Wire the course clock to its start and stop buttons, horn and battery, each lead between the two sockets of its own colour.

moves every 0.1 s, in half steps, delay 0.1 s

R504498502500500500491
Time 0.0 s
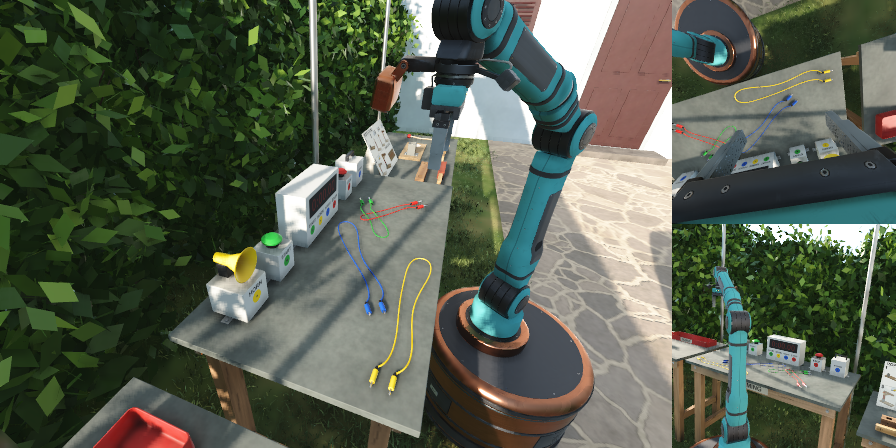C531 R550548393500600500459500409110

R502504514500502500500
R501514536501504503485
R499526564502510505500
R498538590503514508492
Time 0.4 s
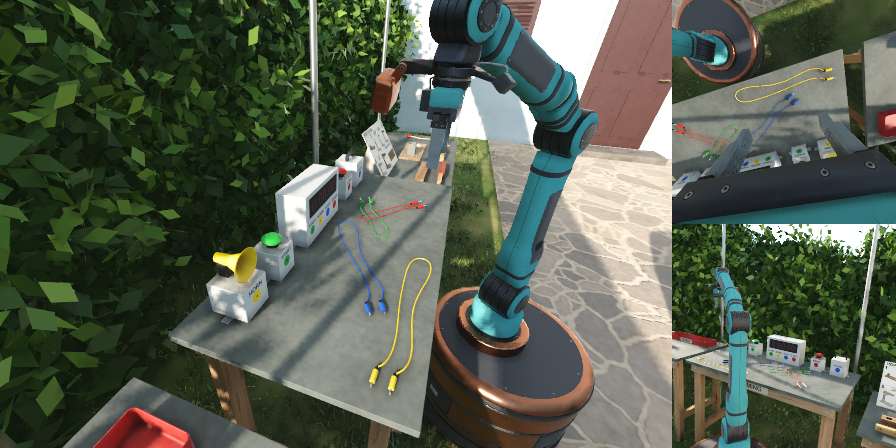C531 R550551398499600501457500410092

R497546607506518511500
R496552617508520512491
R496556624508522512500
R495558625509524513491
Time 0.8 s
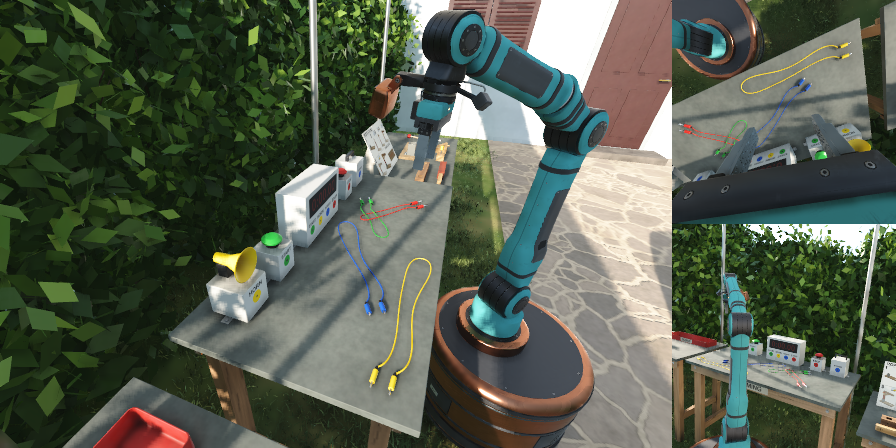C531 R549560417493600504447500415075

R494558627509526513500
R495556625511528514492
R496556628511528514500
R494556627514528513491
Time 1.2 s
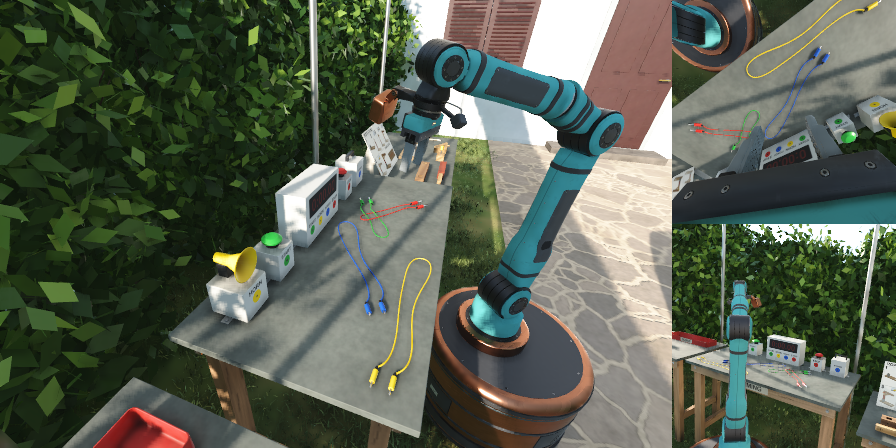C531 R548571439487599511434500425058

R494558627516530514500
R494558627516530514491
R494558627516532512500
R494556627516532512492
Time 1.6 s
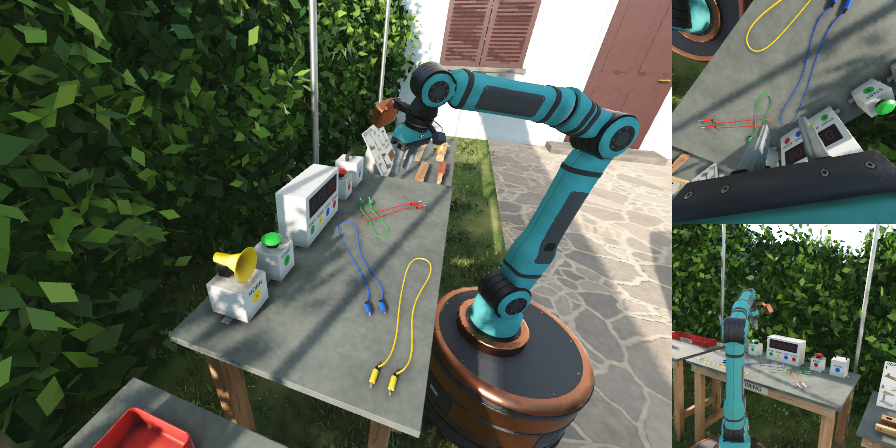C531 R546581462483596522421500438040

R494556627517532510500
R494558627517530510500
R494558627517530510500
R494558627518530508500
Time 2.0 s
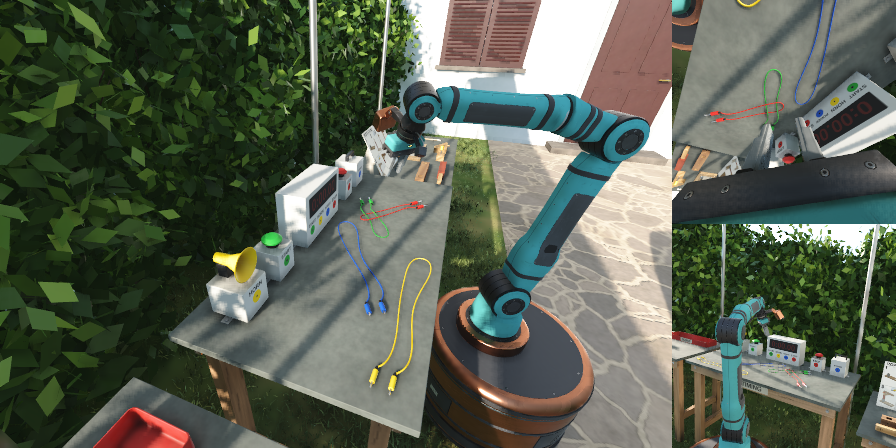C531 R545592484482592534411500454032

R494558627518532508500
R492558626519532507500
R493558625519530507500
R493560625520528505500
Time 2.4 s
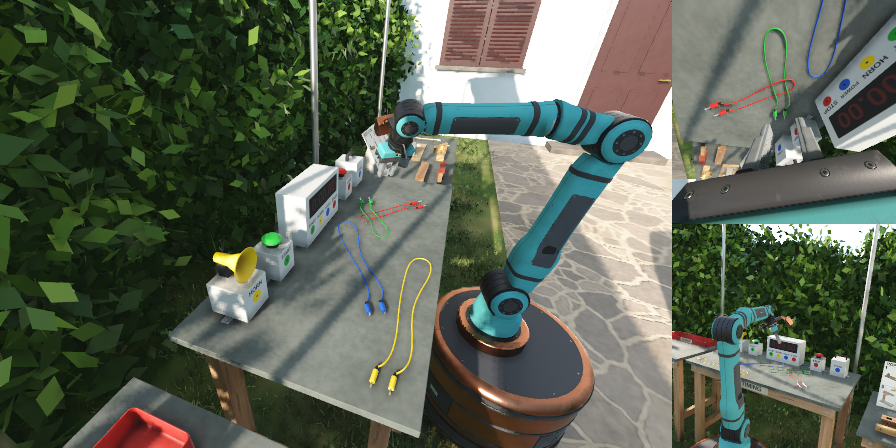C531 R544602506486588546404500471032

R494562623518528504500
R494568618517526501500
R494574614517526501500
R493584607517524501500
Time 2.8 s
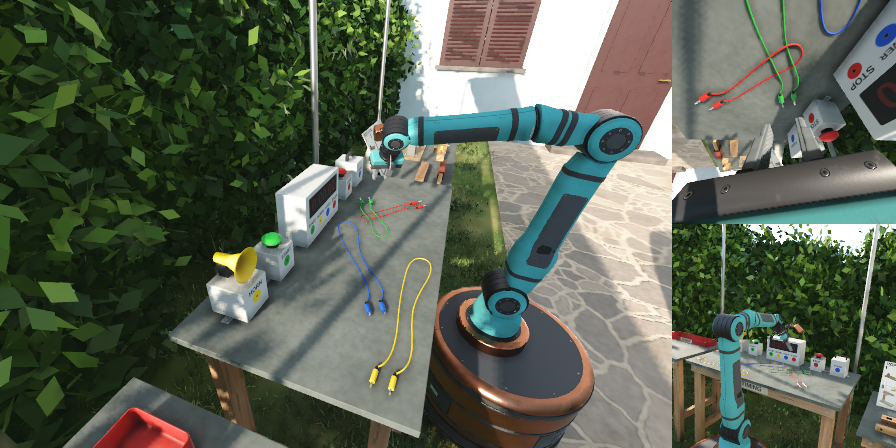C531 R542614527493583556401500487032

R494590599514522502500
R495594588513520501500
R497582573511516501500
R499566559509512500500
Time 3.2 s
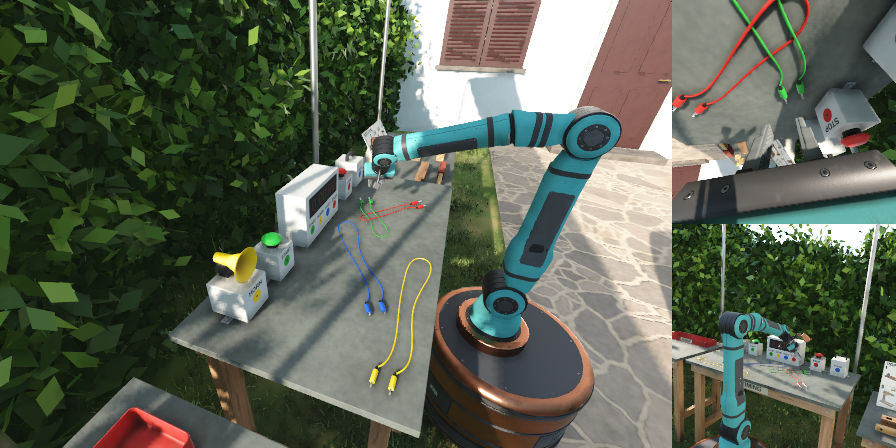C531 R541631543500578562400500500032

R500544542
R503526528
R503514517
hold
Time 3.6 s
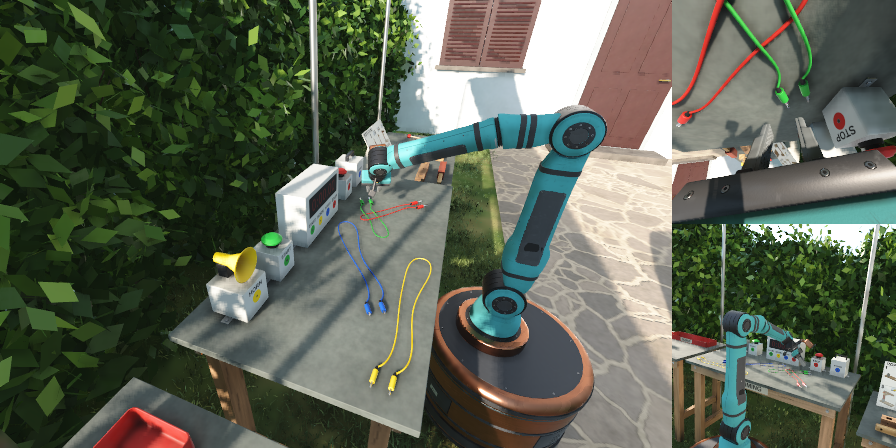C531 R542637549502577564400500503032

R501500503
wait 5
R503496499
hold
hold
hold
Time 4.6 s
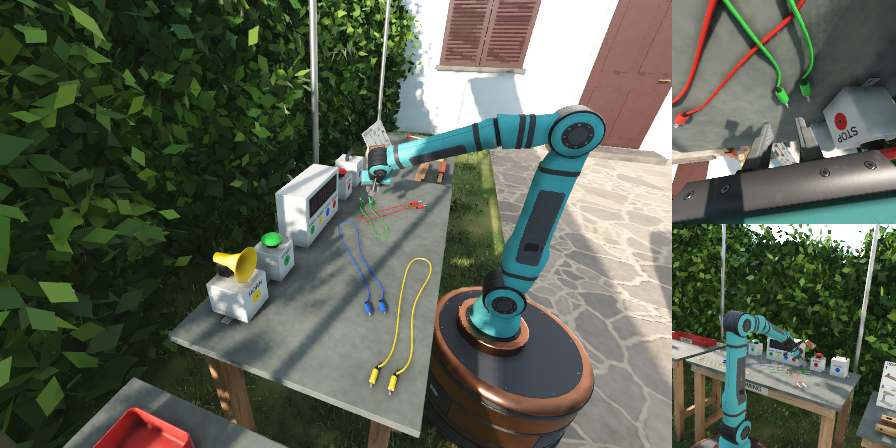C531 R542637550502577564400500503032

R501508503506494501500
R500520504514488502500
R498530508522482501500
R498534508525476503500
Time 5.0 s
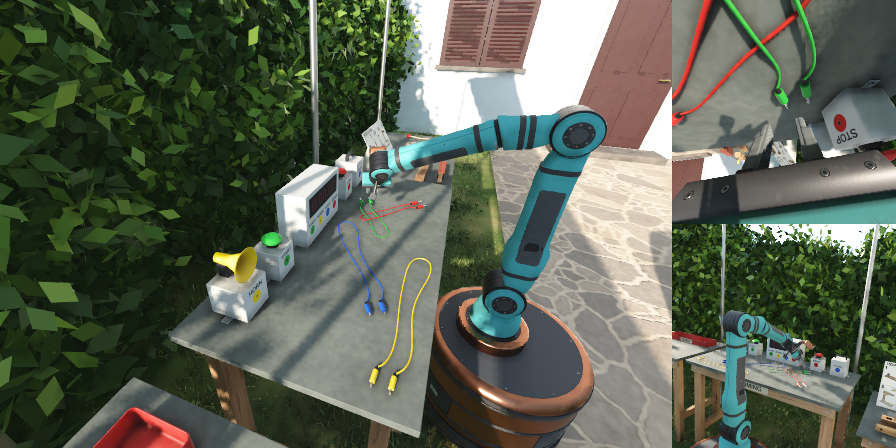C531 R541640550498572569400500497032

R497538507527474504500
R498540504527474504500
R499540502519482502500
R500538500510490502500
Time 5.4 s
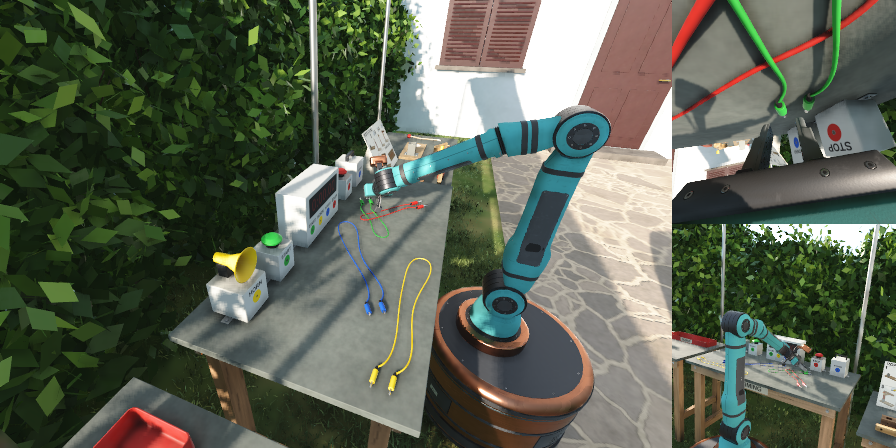C531 R541647552486561578402500482032

R502528501
R502520501
R502510501
hold
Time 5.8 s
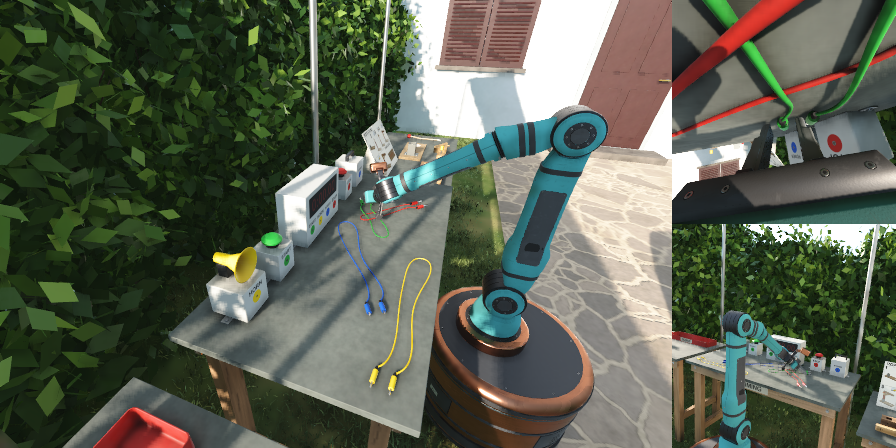C531 R541652552484559579402499481032

R503502499
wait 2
R501498498
hold
R501498498500500500468
hold
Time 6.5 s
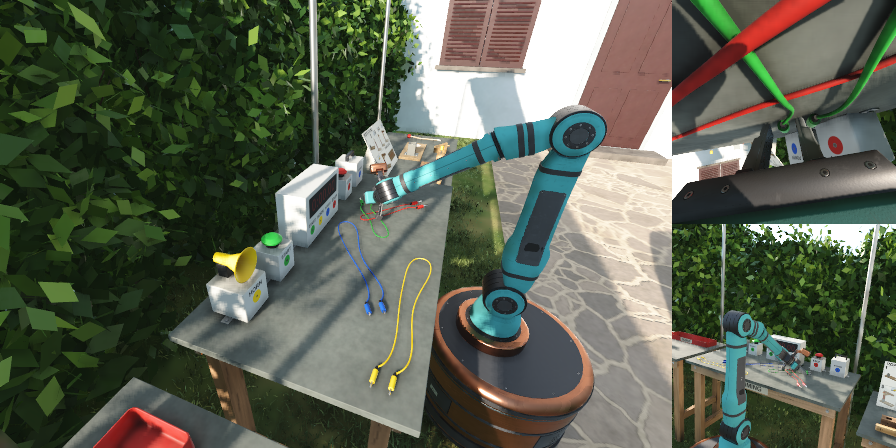C531 R541652552484559579402500481033

hold
hold
R503494499
R501478494
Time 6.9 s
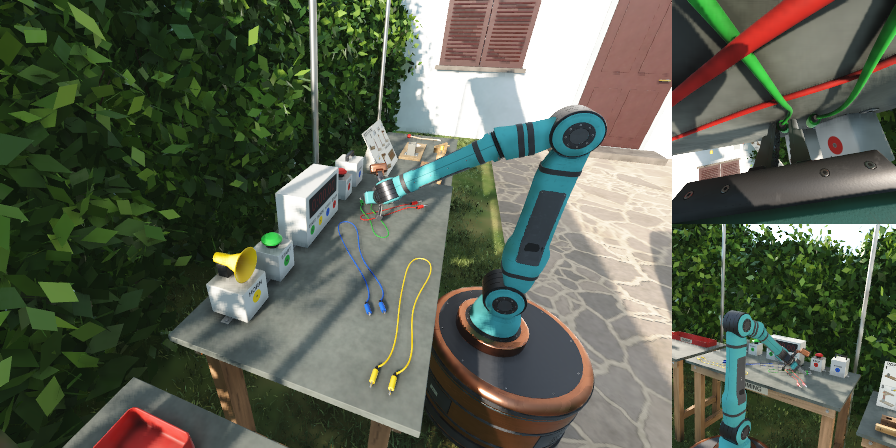C531 R541652552484559579402500481014

R499454488500498500500
R496428476500492500500
R491410463500486500500
R482408439502478501500
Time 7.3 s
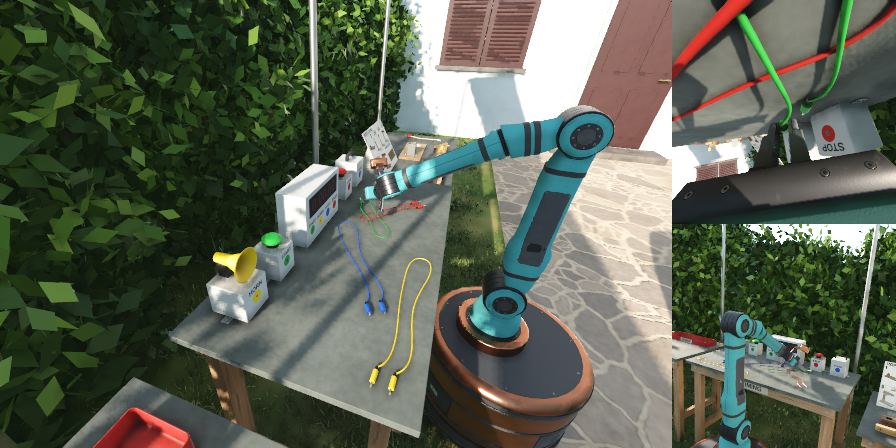C531 R540642548482560578403500477014

R472420417501472503500
R464446397499466502500
R459474384500462500500
R456494376500460500500
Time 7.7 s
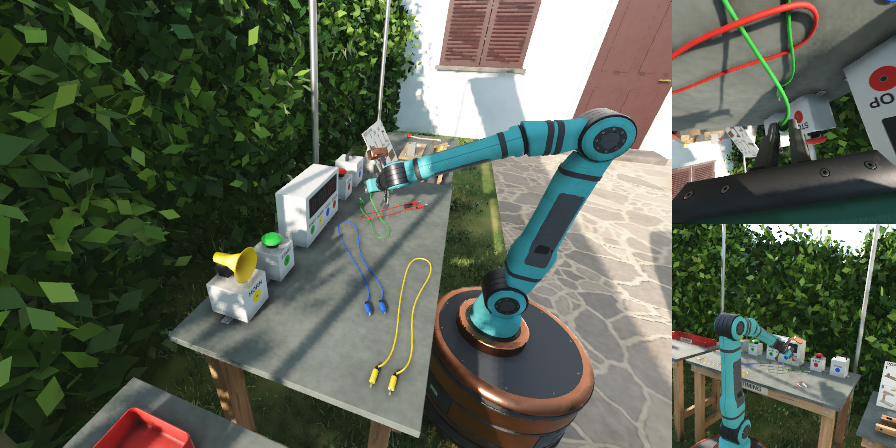C531 R534631532467559574409500460014

R456502372500458500500
R456504372497456501500
R454504371497454501500
R454504371497454501500
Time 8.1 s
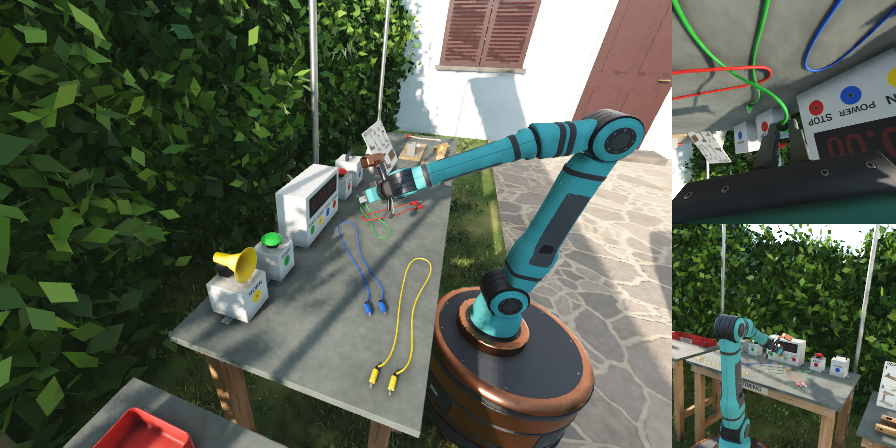C531 R526632510450559563422500438014

R454504371498454499500
R454506371498454499500
R452506370499456502500
R449508373499458502500
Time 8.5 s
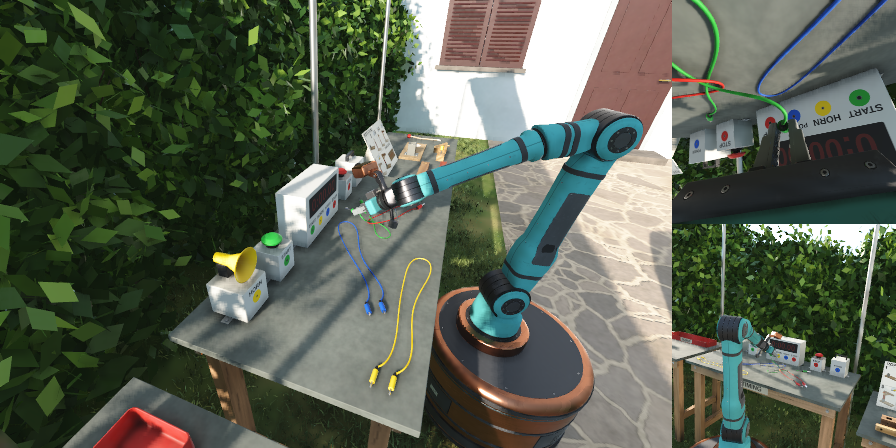C531 R518633487435559548441501419014

R443514381499460502500
R430526408498464499500
R421538442498470499500
R427542477498478499500
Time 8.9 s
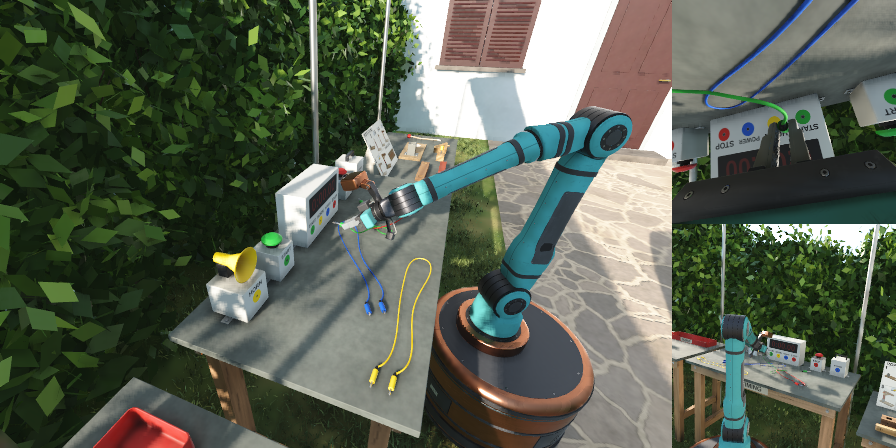C531 R506636470426559533460501408014

R438534500499486502500
R458520509
R473508510
R486502507
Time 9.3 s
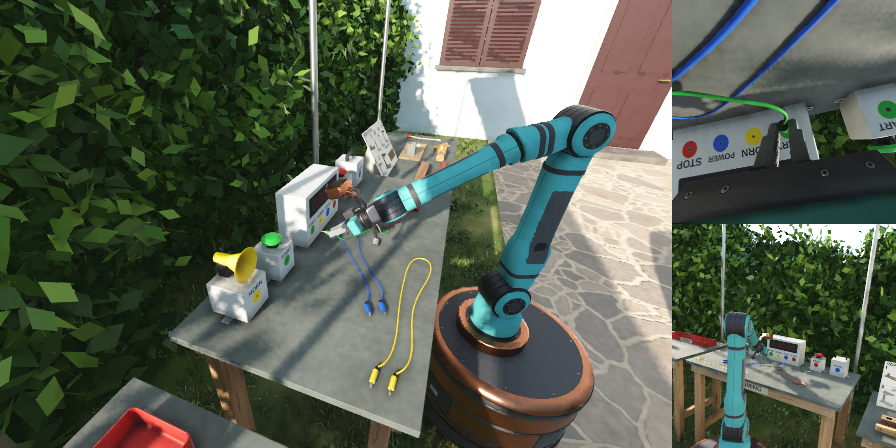C531 R497641471424559528465500406014

R493498506
R497498503
hold
hold
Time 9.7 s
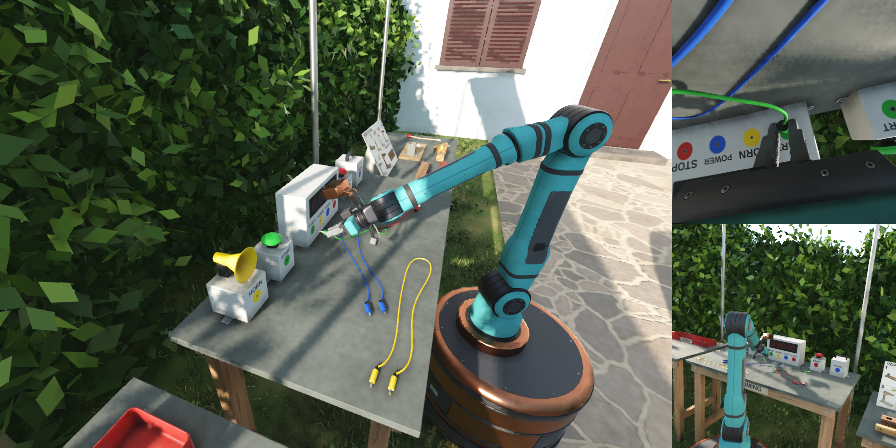C531 R496642471424559528465500406014

hold
hold
hold
R504498502
hold
hold
R502496501
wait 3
R494498504498500499500
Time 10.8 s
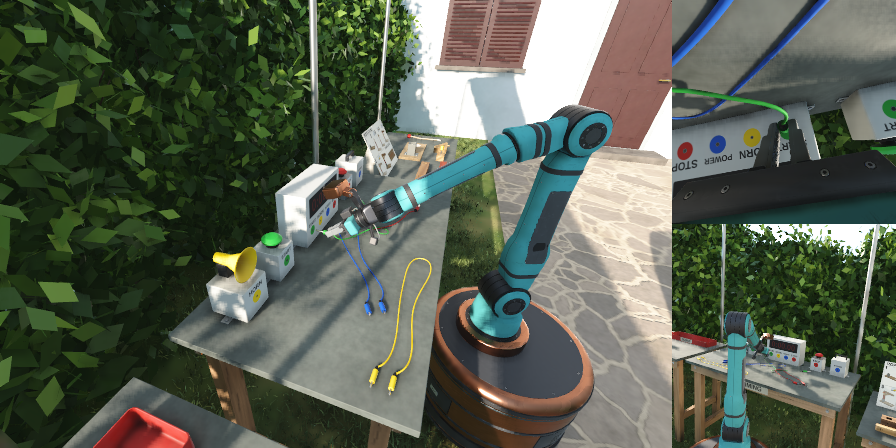C531 R496641471424559528465500406014

R489498506
R483498508
R486498507
R483498508
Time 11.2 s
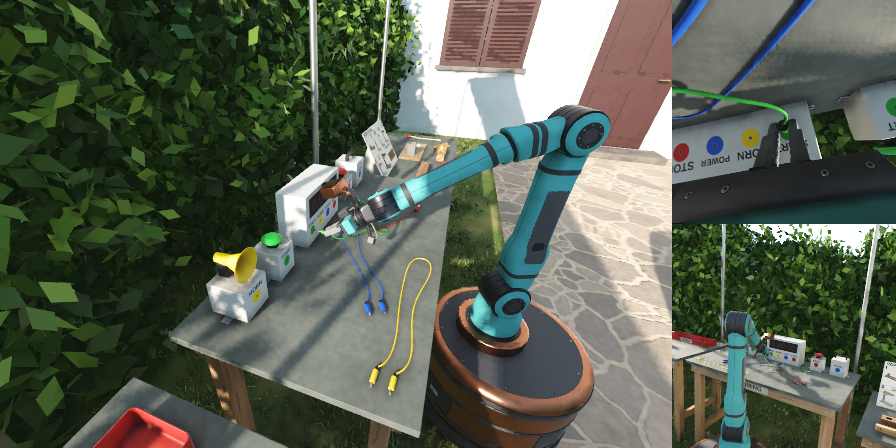C531 R493642472425560528465499406014

R481498507
R478498510
R475498511
R475498511
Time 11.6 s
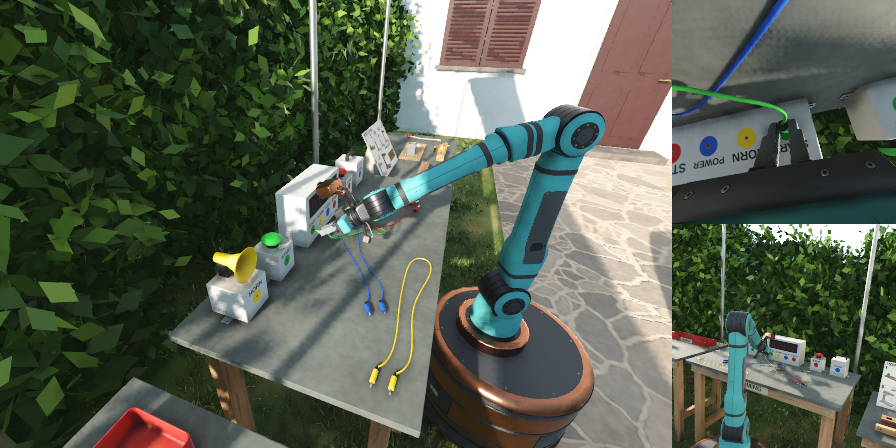C531 R490642474425560527466499406014

R473496512
R473496512
R470498513502500501500
R478498510
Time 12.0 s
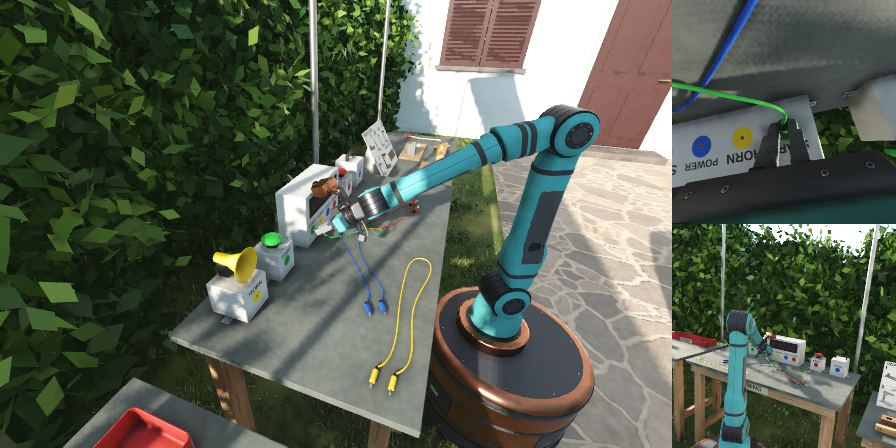C531 R486642475425561527465500406014

R483496508
hold
hold
hold
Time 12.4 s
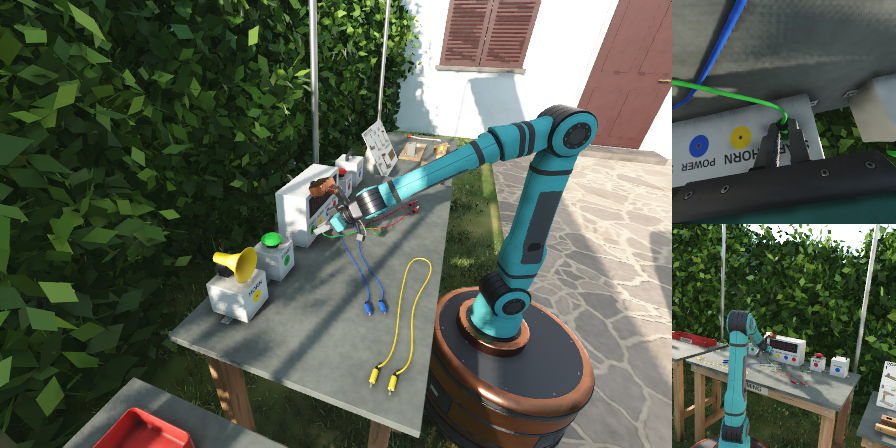C531 R486642475426562528465500406014

R493498506
R498498504
R504498502
R507498499
hold
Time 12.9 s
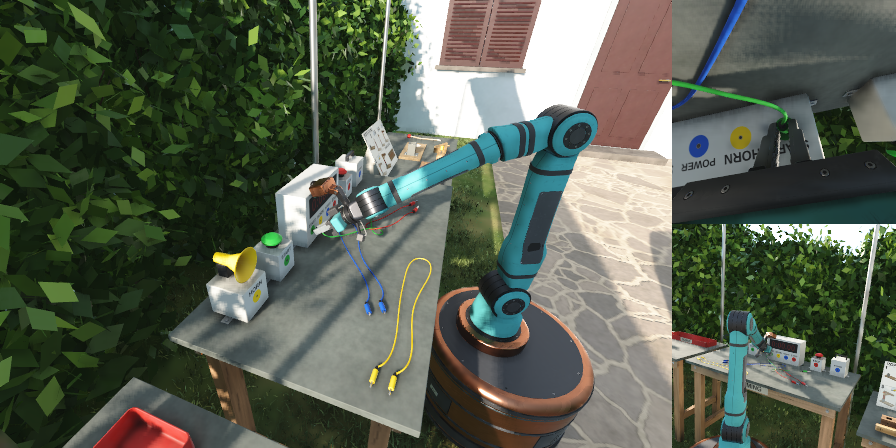C531 R486642475425560528465500406014

hold
R504496502
R501496503499500502518
hold
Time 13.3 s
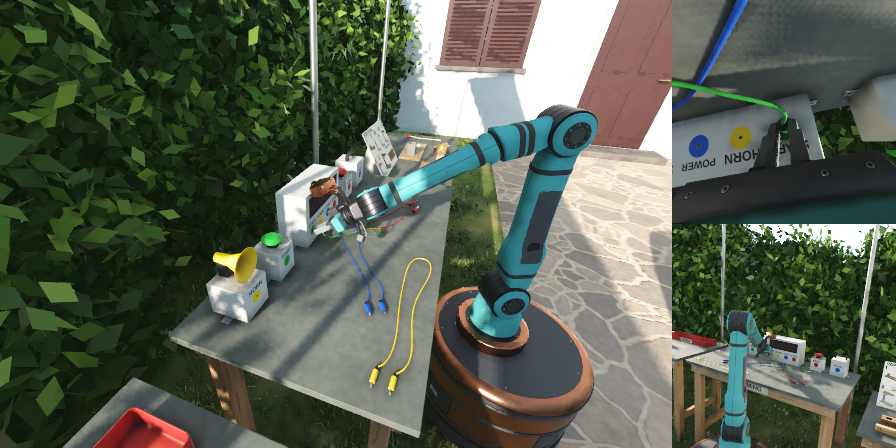C531 R486642475425560528465500406014

hold
hold
R504494500
R514478498
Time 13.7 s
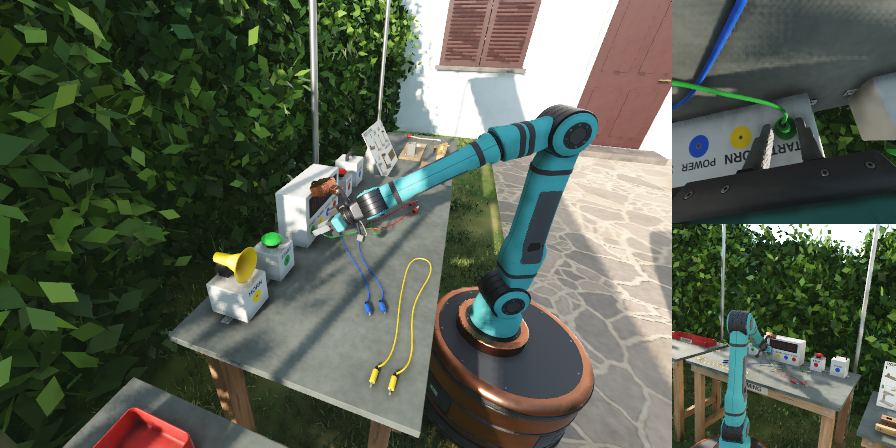C531 R486642475425560528465500406032

R528458497500502500500
R548438511501510498500
R564430534498520495500
R571444566496532494500
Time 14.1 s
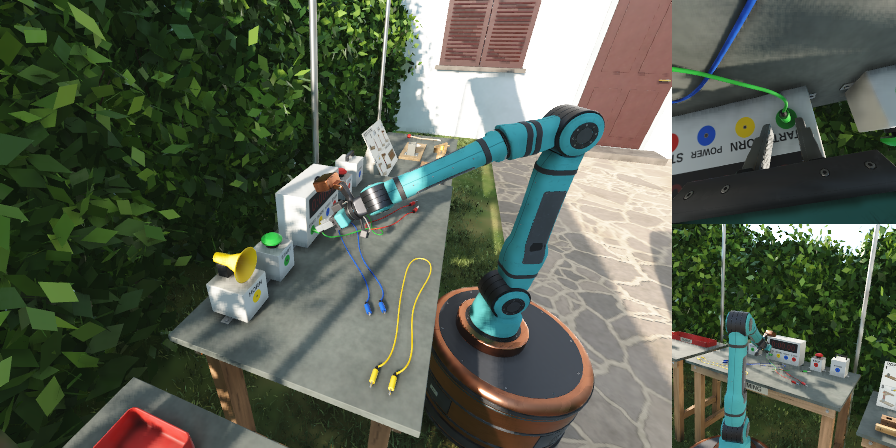C531 R491635476426560530462500407032

R570466592495540491500
R565486607495546491500
R560494609495546491500
R557496606495548491500
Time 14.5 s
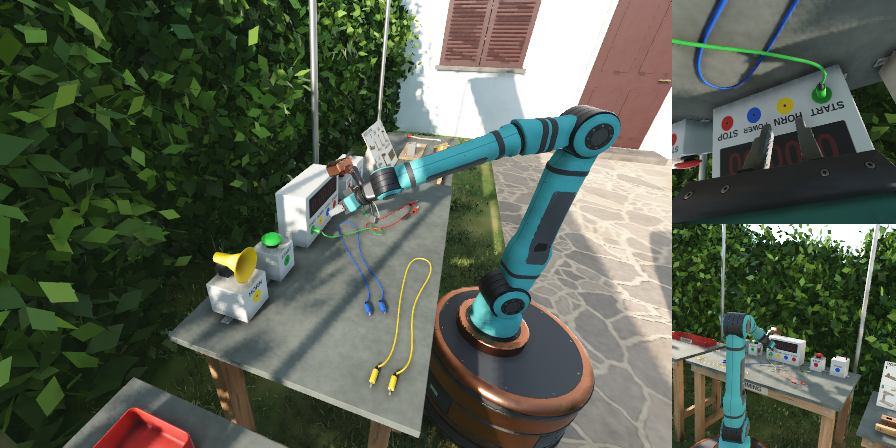C531 R502629491438565544442499419032

R554496602494548493500
R553498600494548493500
R553498600494546493500
R555498600494546493500
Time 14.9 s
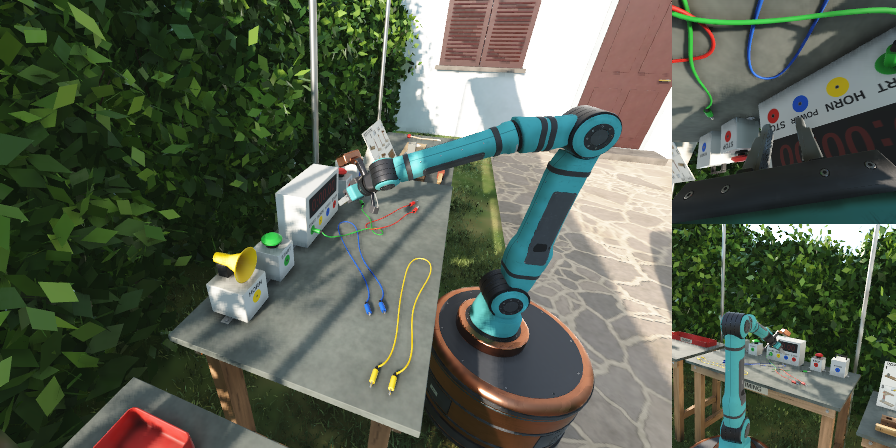C531 R512628509455569556422499438032

R554500602492548494500
R557506606492548494500
R557512610492548494500
R557522610493544497500
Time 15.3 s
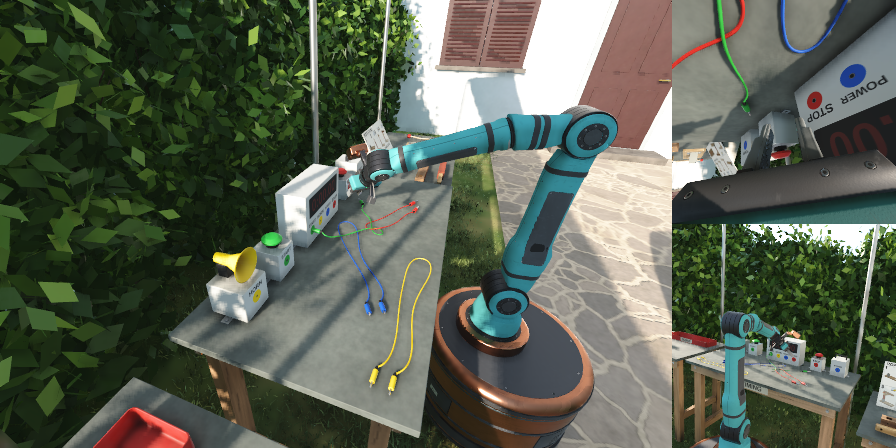C531 R521629527474574562407499462032

R554528607495540497500
R545530589496530498500
R532528570496522498500
R517522543
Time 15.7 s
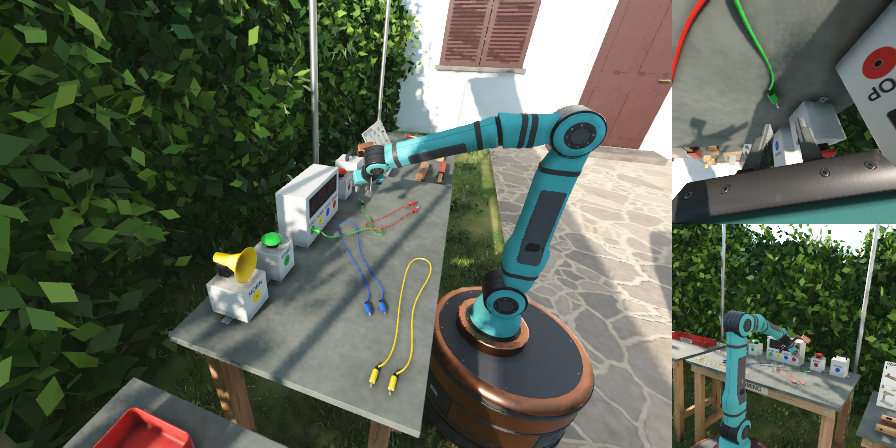C531 R530634544489577563401500483032

R507514528
R502508514
R501504507
R501502503
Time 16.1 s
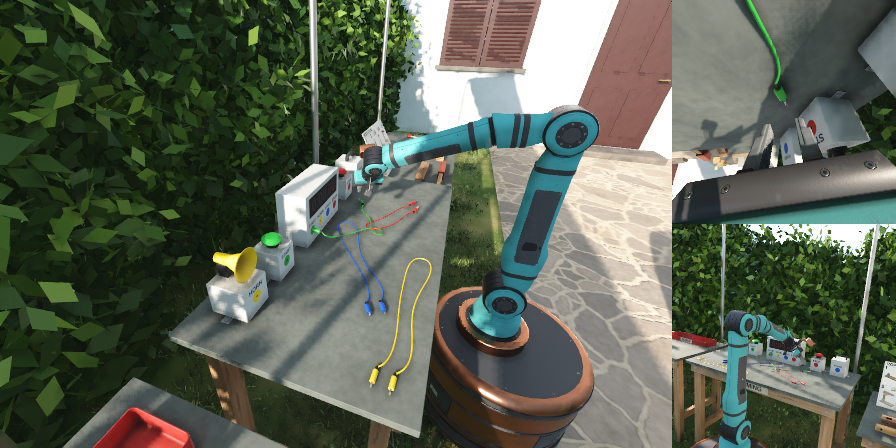C531 R531637549491577563401500487032

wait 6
R501498498
hold
hold
hold
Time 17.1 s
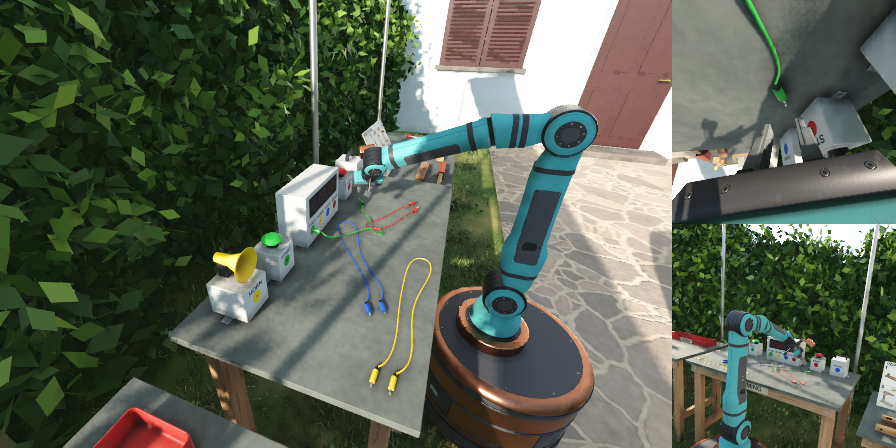C531 R531637549491577563401500487032

R501512498508496502500
R501526498514490502500
R500540500522484504500
R500544500526482505500
R501548498524484505500
